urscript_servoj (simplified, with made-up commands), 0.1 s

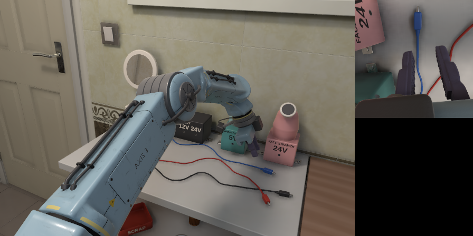R joints -6 65 -21 47 -29 75 66, 775 -107 78, 9 -44 -89, -99 -9 -6, 26. Torso joints 470. Base. Camera -17 -228 522, 82 40 -42, 45 -89 2
servoj([-0.0964, 1.1342, -0.3664, 0.8128, -0.5033, 1.3037, 1.1435])
rq_move(163)
set_torso([0.470])
set_base([0.000, 0.000, 0.0000])

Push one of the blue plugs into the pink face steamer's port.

servoj([-0.0650, 1.1808, -0.3664, 0.7638, -0.4961, 1.3044, 1.1426])
